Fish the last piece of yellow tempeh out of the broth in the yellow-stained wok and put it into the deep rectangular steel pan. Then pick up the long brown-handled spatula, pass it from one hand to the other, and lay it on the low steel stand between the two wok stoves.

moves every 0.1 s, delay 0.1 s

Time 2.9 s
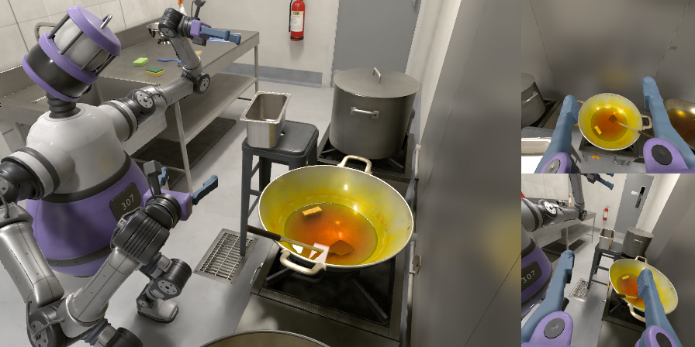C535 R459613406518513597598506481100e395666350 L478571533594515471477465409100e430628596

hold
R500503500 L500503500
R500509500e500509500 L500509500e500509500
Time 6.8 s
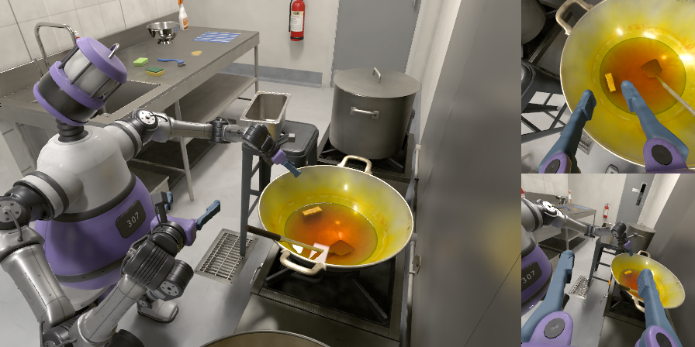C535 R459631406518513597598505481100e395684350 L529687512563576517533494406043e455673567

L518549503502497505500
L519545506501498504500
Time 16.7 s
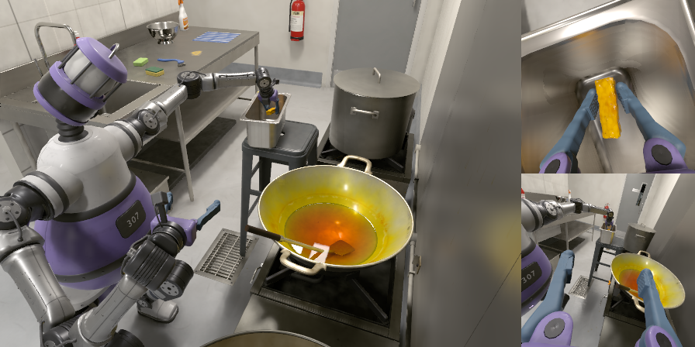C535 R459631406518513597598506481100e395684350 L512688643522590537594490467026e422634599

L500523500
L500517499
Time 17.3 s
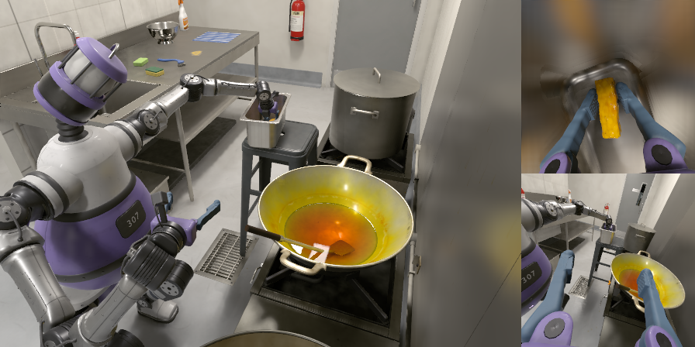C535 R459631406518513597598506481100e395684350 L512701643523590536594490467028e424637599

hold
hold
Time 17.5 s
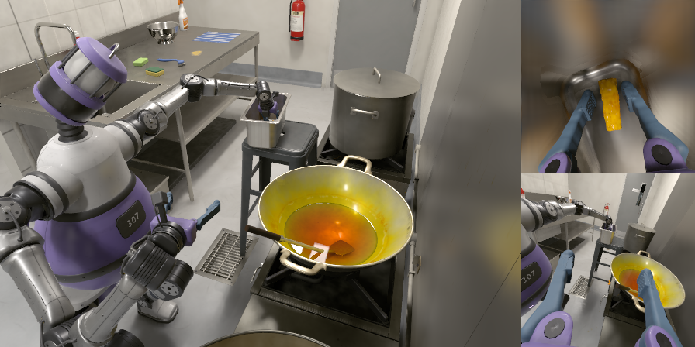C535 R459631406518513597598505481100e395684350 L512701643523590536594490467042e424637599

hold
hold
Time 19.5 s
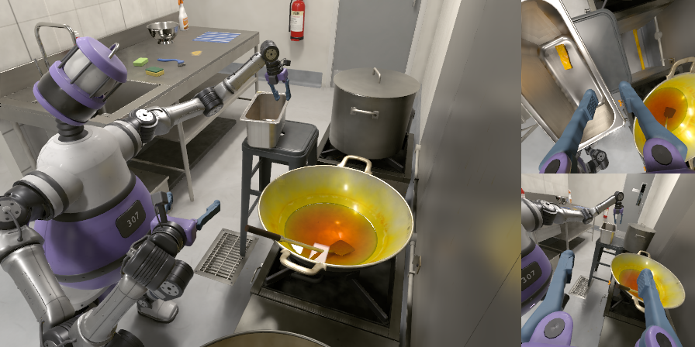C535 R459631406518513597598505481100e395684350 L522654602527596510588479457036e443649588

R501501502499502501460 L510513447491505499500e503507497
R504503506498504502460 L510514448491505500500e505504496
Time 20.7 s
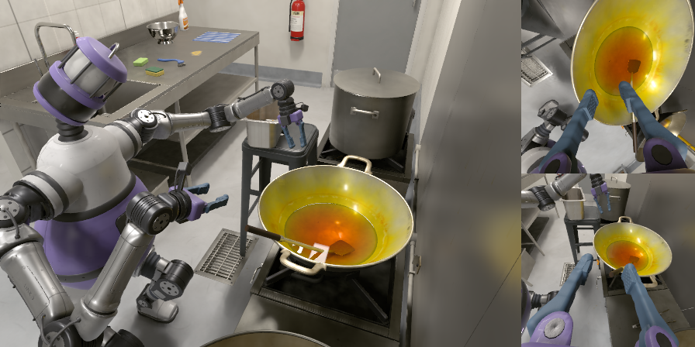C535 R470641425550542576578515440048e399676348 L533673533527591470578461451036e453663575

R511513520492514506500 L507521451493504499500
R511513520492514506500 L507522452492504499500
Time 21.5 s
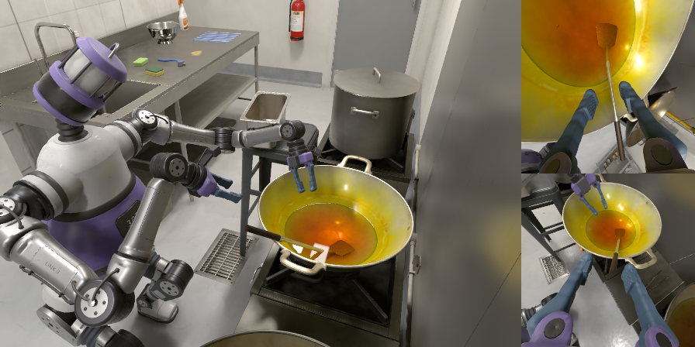C535 R479654443563567538544509411048e416663363 L539695491523582447570448451036e459678555

R509517518493513506500 L504541474495503500500
R507515516493511505500e512494529 L502538478495503500500
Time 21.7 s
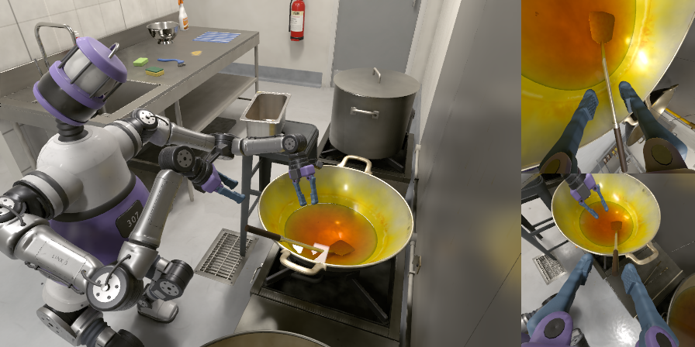C535 R482658447563573528534507406048e420660370 L540704484522579443569446451036e459682551

R506512512494509504500 L501531483496502499500
R504509509496506503500 L502522489497501499500
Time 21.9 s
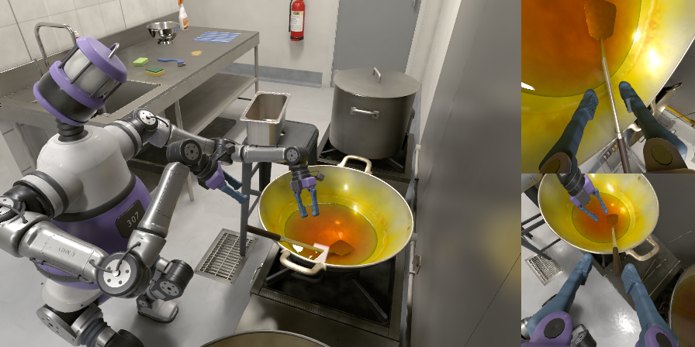C535 R483661451562577518525503403048e423659376 L540712479520577440568444452036e458686547

R502505505498503502500 L501512494
L500505497
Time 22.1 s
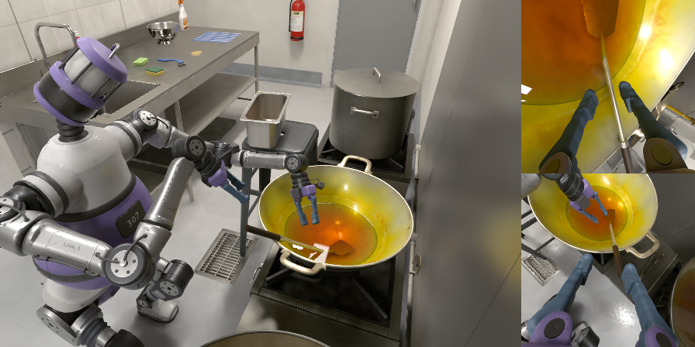C535 R484663453561579513520500402048e424657381 L541718476520575438567443452036e458688545

hold
hold
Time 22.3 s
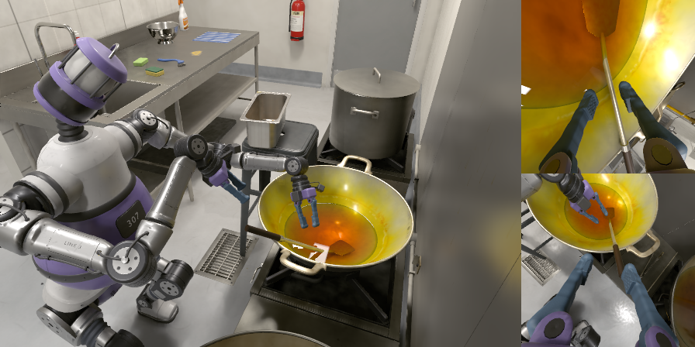C535 R485664453560579511519500402048e424657381 L540719475520575437567442453036e458688544

L502506495
L503513489
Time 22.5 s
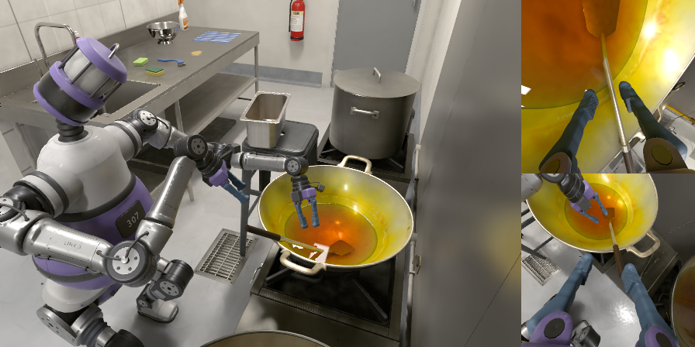C535 R485664453560579512519500402048e424657381 L540719475520575437567442453036e458688544

L504521482
L505526478
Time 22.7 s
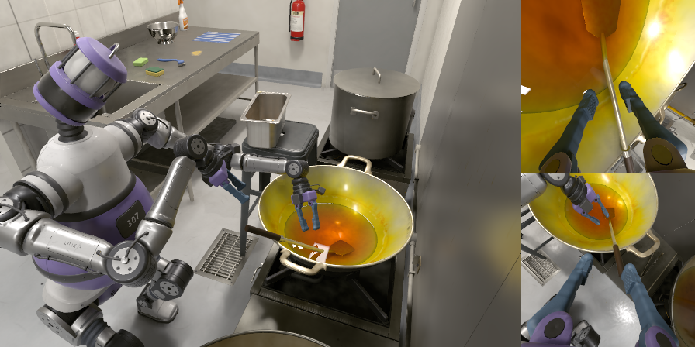C535 R485664453560579512519500402048e424657381 L541722473520575437567443453036e458689542

L505526479500501500500
L505521483
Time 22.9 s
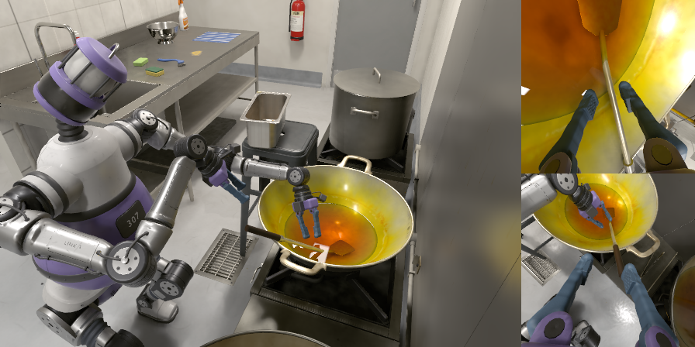C535 R485664453560579512519500402048e424657381 L542728468520575437567443453036e459690537

R500500501 L504515487
L503511490
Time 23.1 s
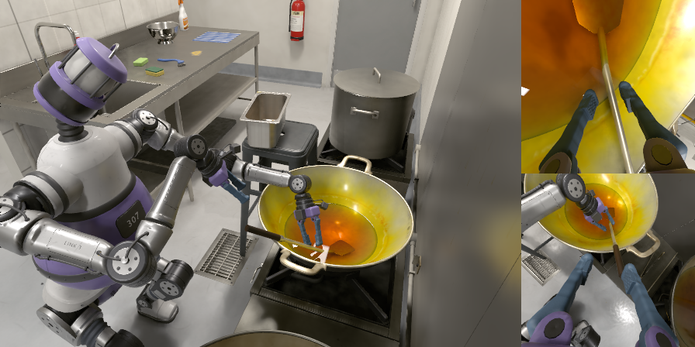C535 R485664453560579512519500402048e424657381 L543732464519575437566443452036e459690532

L502506495
hold
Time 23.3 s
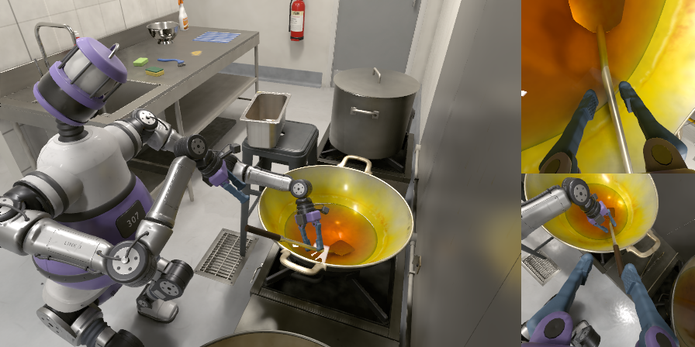C535 R485664454560579512519500402048e424657382 L544735462519575437566443452036e460690529

hold
L500500500500500500464
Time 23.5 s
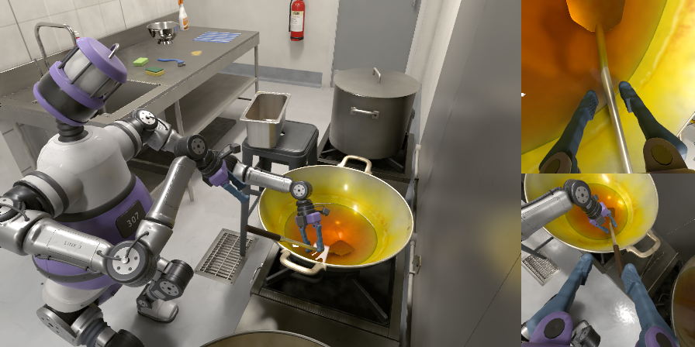C535 R485664454560579512519500402048e424657382 L544736461520575437566443452036e460690528

hold
hold
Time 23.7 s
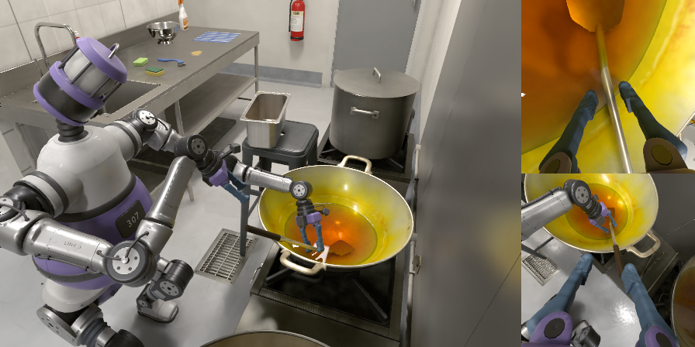C535 R485664454560579512519500402048e424657382 L544736462520575437566443452036e460690528

hold
hold
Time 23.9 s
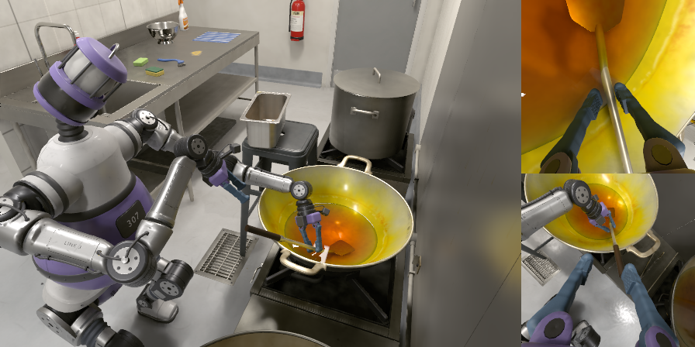C535 R485664454560579512519500402048e424657382 L544735461520575437566442452013e460690528

hold
hold
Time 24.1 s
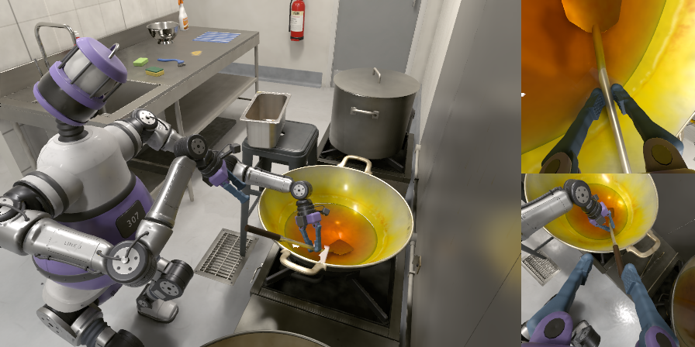C535 R485664454560579512519500402048e424657382 L544735461520575437566443452012e460690528

hold
L500491501501500499500
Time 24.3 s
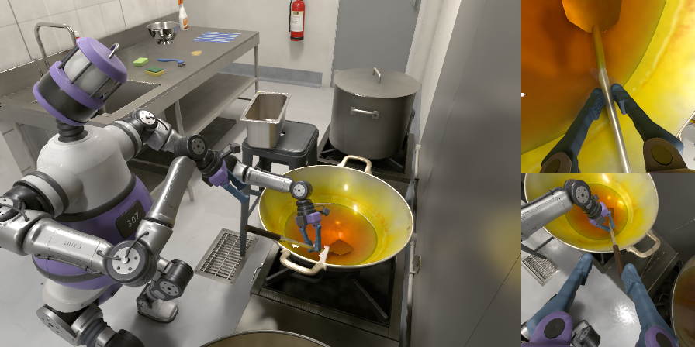C535 R485664454560579512519500402048e424657382 L544735461520575437566442452012e460690528

L500480501502501498500
L499470500503503498500
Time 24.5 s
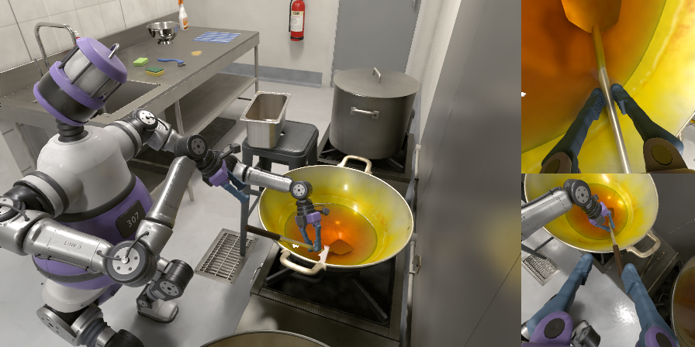C535 R485664454560579512519500402048e424657382 L544734462520576438566443452012e460690529

L499465500503504498500
L499463501504505497500
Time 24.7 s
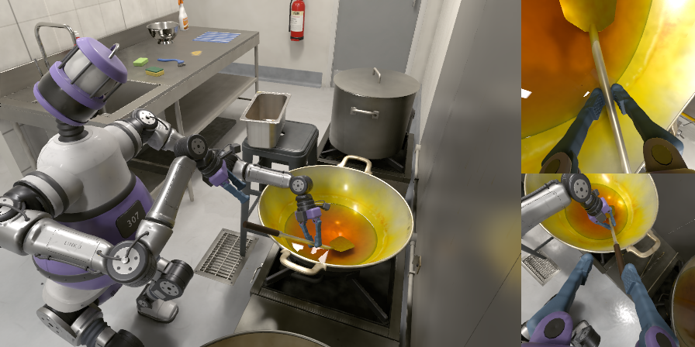C535 R485664454560579512519500402048e424657382 L544728462520577439564442449012e461688531

L497463501505506496500
L496463501508507495500
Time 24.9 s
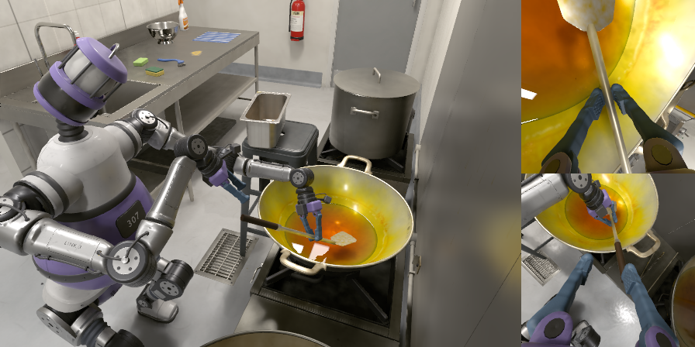C535 R485664454560579512519500402048e424657382 L544720462520578440561442445012e462686532

L495462502509508494500
L494465502510509493500
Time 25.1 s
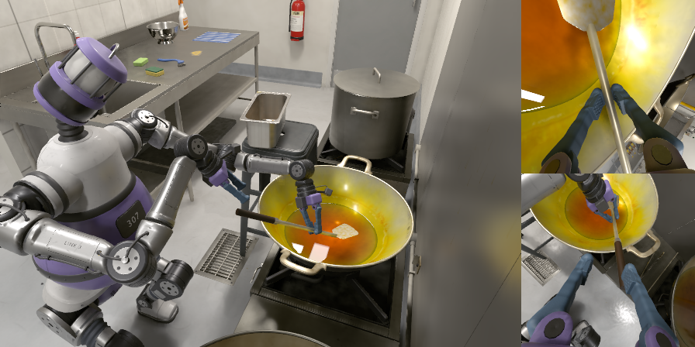C535 R485664454560579512519500402048e424657382 L543712462520580444556444439012e464683533

L493469502511510493500
L494473502510510494500
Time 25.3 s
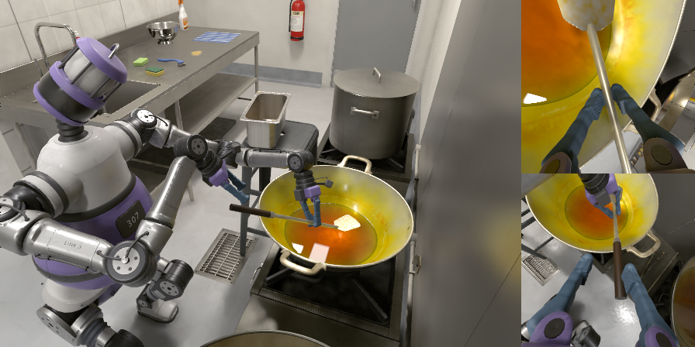C535 R485664454560579512519500402048e424657382 L541704463521583449548446431012e466679534

L495478502508508495500
L496484501506506496500
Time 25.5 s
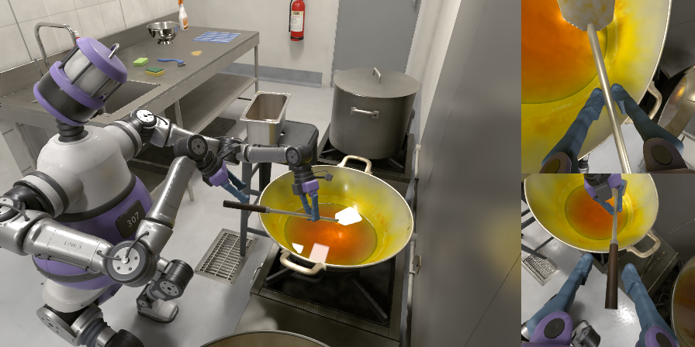C535 R485664454560579512519500402048e424657382 L540698463522586454540449424012e467676534

L497489501504504497500
hold
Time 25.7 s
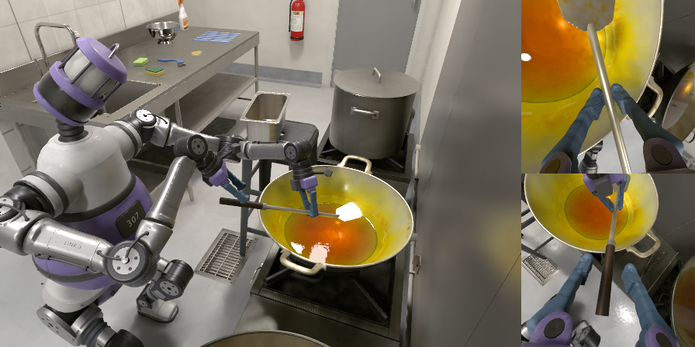C535 R485664454560579512519500402048e424657382 L539695463523588457534452419012e468674535

L500498500501500500500
hold
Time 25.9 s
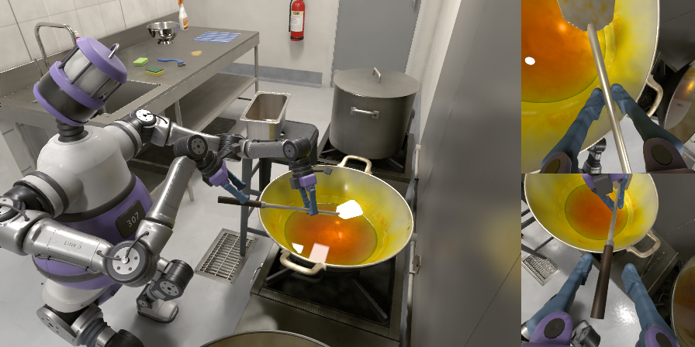C535 R485664454560579512519500402048e424657382 L539693464523588458532452418012e468673535

hold
R506509501
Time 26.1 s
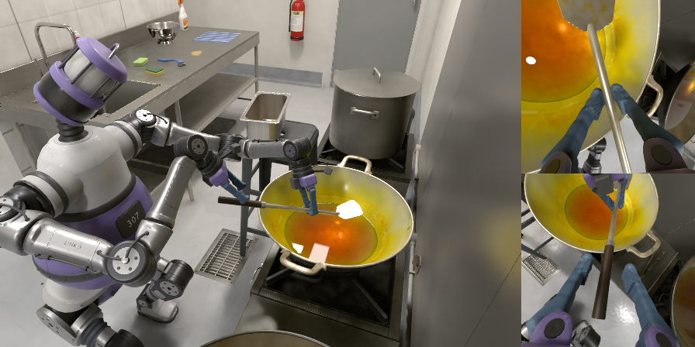C535 R485664454560579512519500402048e424657382 L539693463523588459533453418012e469673534

R513518503
R518525504
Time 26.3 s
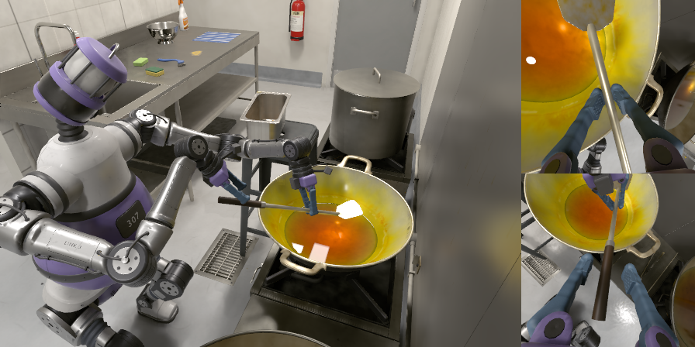C535 R486665454560579512519500402048e424658382 L539693463523588459533453418012e469673534

R519526505
R515522504
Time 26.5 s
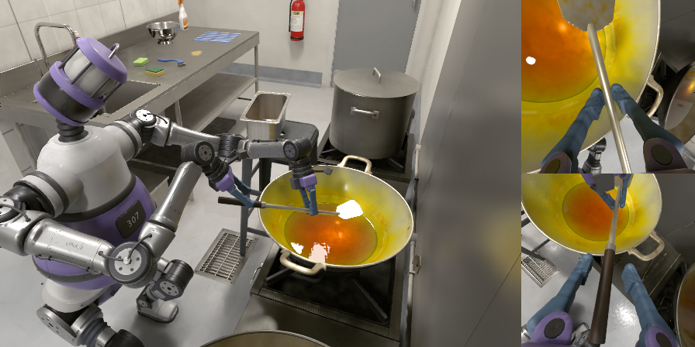C535 R490671455560579512519500402048e424660383 L539693463523588459533453418012e469673534

R511515502
R506507501
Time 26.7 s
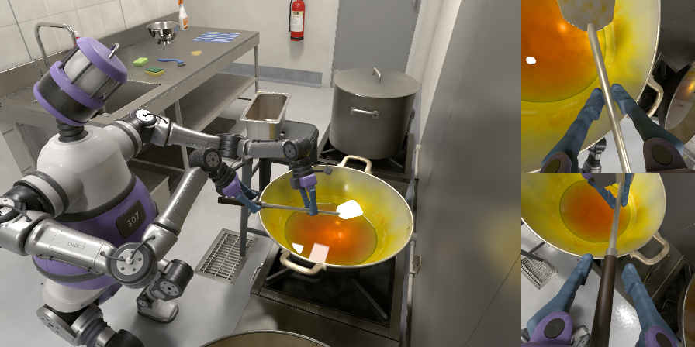C535 R493676455560579512519500402048e424662384 L539693463523588459533453418012e469673534

hold
hold
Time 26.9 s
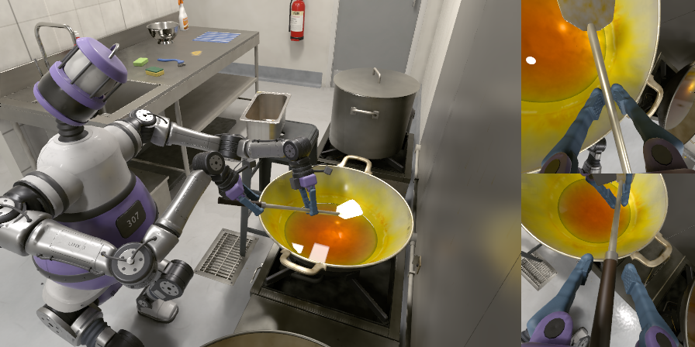C535 R495678456560579512519500402048e424662385 L539693463523588459533453418012e469673534

R500500500500499499460
R500500500500499500460
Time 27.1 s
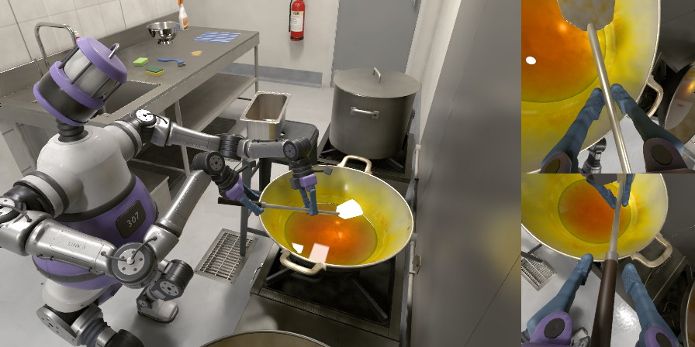C535 R495678456560579512519500402048e424662385 L539693463523588459533453418012e469673534

R499500500500500500460
R500499500500500500468
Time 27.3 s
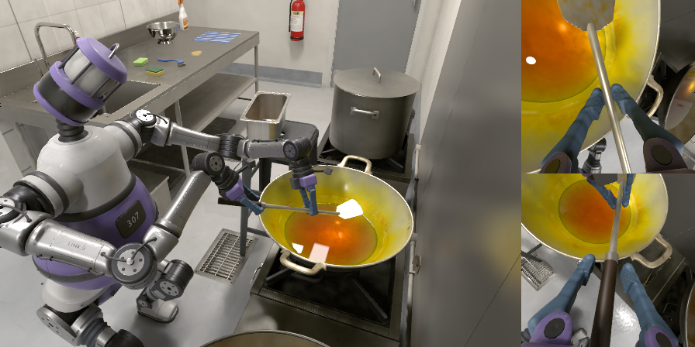C535 R495678456560579512520500402032e424662384 L539693463523588459533453418012e469673534

R500499500
hold
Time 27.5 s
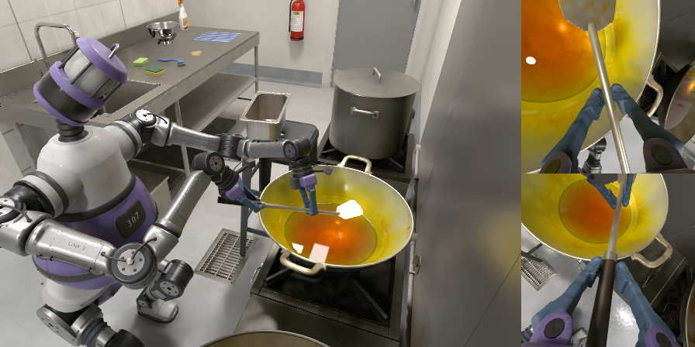C535 R495678456560579512520500402020e424662384 L539693463523588459533453418012e469673534

hold
hold
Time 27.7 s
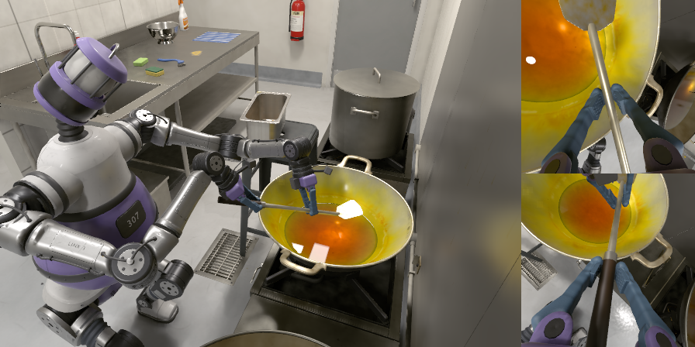C535 R495678456560579512520500402020e424662384 L539693463523588459533453418012e469673534

L500500500500500499528
hold
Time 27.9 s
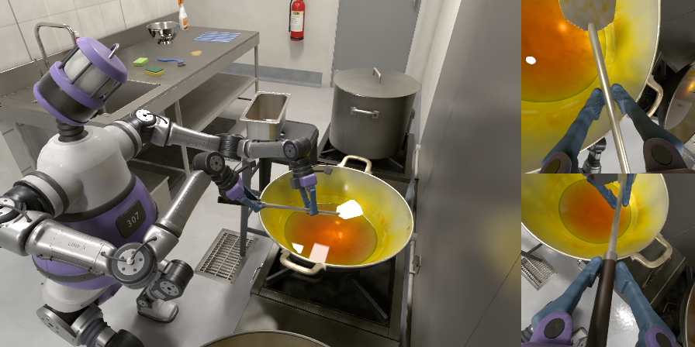C535 R495678456560579512520500402020e424662384 L539693463523588459533453418012e469673534

L500500500500500500500
hold
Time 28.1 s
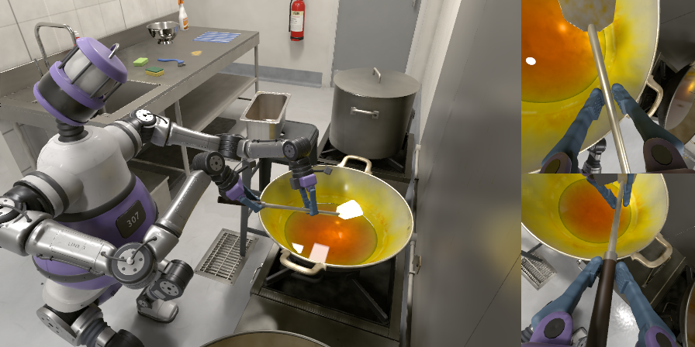C535 R495678456559580512520500402020e424662384 L539693463524588459532453418022e469673535

hold
hold
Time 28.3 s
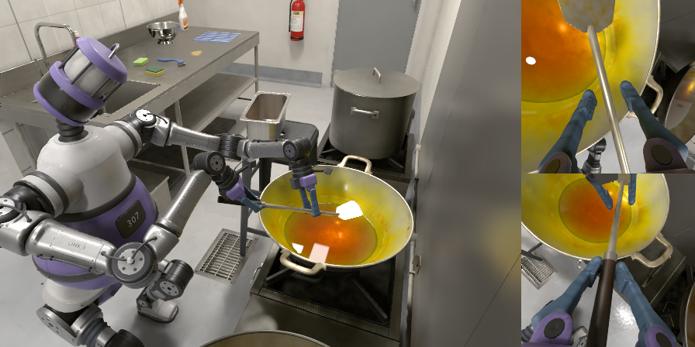C535 R495678456559580512520500402020e424662385 L539693463524588459533453418040e469673534

L498496502
L496488506
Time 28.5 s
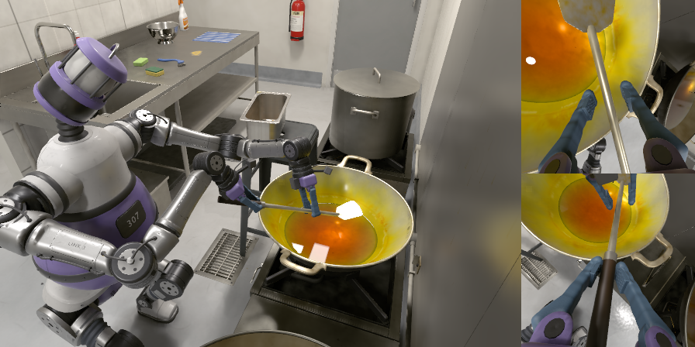C535 R495678456559580512520500402020e424662385 L539693463523588459533453418040e469673534

R501500495501502498500 L494478511500500500540
R504502485501504497500 L491468515500500500540
